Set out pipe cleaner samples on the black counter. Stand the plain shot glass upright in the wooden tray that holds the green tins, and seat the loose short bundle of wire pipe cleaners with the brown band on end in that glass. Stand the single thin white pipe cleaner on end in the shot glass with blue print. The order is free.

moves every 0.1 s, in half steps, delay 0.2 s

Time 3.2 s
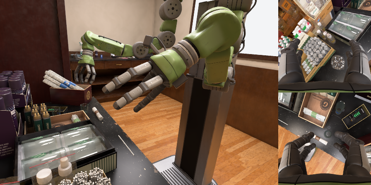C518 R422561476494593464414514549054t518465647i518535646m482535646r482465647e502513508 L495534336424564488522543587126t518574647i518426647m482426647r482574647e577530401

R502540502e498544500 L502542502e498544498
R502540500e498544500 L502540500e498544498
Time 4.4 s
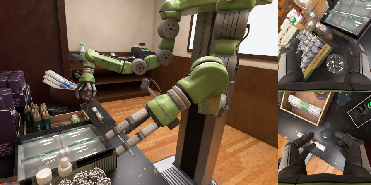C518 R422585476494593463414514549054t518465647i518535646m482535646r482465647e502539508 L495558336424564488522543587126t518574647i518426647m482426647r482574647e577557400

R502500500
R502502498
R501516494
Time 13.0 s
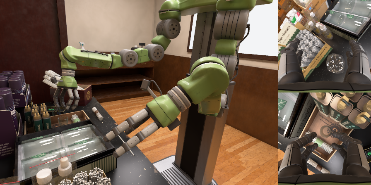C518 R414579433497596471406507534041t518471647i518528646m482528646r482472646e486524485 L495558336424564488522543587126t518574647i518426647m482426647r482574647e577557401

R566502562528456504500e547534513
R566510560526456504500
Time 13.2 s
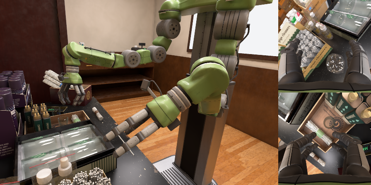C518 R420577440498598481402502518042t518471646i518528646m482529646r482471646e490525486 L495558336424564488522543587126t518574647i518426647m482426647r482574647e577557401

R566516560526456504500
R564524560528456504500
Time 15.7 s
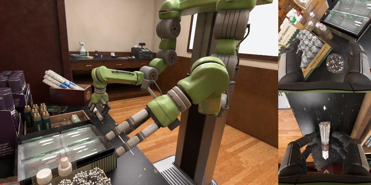C518 R445605465489598519414500449037t518474646i518526646m482526646r482473646e517549496 L495558336424564488522543587126t518574647i518426647m482426647r482574647e577557401

Rt500502499i500496499m500496499r500503499
Rt500507496i500489495m500489495r500509495
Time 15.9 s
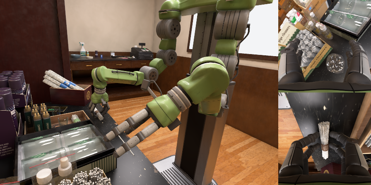C518 R445605465489598519414500449023t518481647i518520647m482519647r482481647e517549496 L495558336424564488522543587126t518574647i518426647m482426647r482574647e577557401

Rt500512494i500482491m500482491r500516492
Rt500513494r500517492
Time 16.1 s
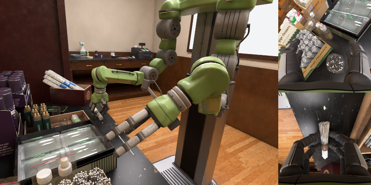C518 R446605465488598519414500449021t518482648i518519648m482518648r482482648e517549496 L495558336424564488522543587126t518574647i518426647m482426647r482574647e577557401

Rt500512495m500485493
Ri500486494m500486494r500515494
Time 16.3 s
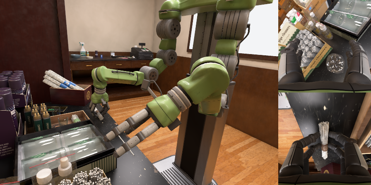C518 R446605465489598519414500449018t518483646i518517646m482516646r482483646e517549496 L495558336424564488522543587126t518574647i518426647m482426647r482574647e577557401

Rt500510496
hold
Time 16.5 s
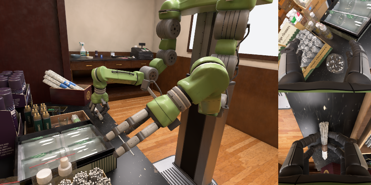C518 R445605465489598519414500449016t518484645i518516645m482515645r482484645e517549496 L495558336424564488522543587126t518574647i518426647m482426647r482574647e577557401

R502496500
R502482500
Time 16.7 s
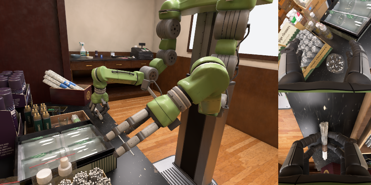C518 R446605465489598519414500449014t518485645i518515645m482515645r482485645e517549496 L495558336424564488522543587126t518574647i518426647m482426647r482574647e577557401

R502466502496502501500e498498502
R500450502482508499500e502498512
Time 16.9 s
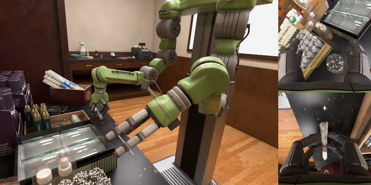C518 R446604465489598519414500449014t518485645i518515644m482514645r482485645e517549496 L495558336424564488522543587126t518574647i518426647m482426647r482574647e577557401

R499440504466516499500
R495430503458522500500
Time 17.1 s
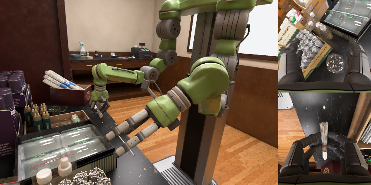C518 R446600465488598516413498450014t518485645i518515644m482514645r482485645e517548496 L495558336424564488522543587126t518574647i518426647m482426647r482574647e577557401

R494430499454524499500
R489430492454522499500
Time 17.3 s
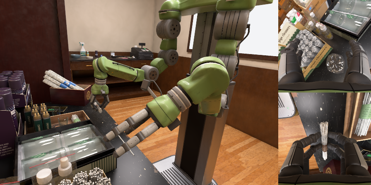C518 R445593464489599502410491457014t518485645i518515644m482514645r482485645e518548499 L495558335424564488522543587126t518574647i518426647m482426647r482574647e577557401

R482432487454522497500
R475436478452524497500
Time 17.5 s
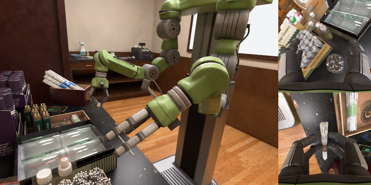C518 R444585463489598486407484468014t518485645i518515644m482514645r482485645e519546502 L495558336424564488522543587126t518574647i518426647m482426647r482574647e577557401

R472446472452524499500
R466454467453522501500
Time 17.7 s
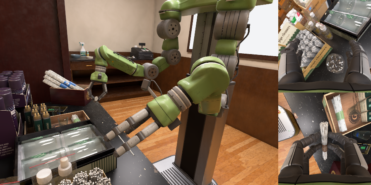C518 R442578461488594469404481479014t518485645i518515644m482514645r482485645e519545504 L495558336424564488522543587126t518574647i518426647m482426647r482574647e577557401

R463460462454522499500
R460470456452524499500
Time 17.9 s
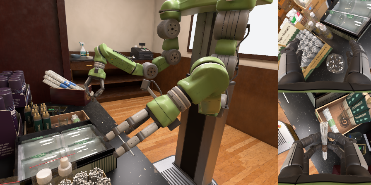C518 R438572457484587454403478492014t518485645i518515644m482514645r482485645e518544506 L495558336424564488522543587126t518574647i518426647m482426647r482574647e577557401

R456476453451524501500
R456482453453524501500
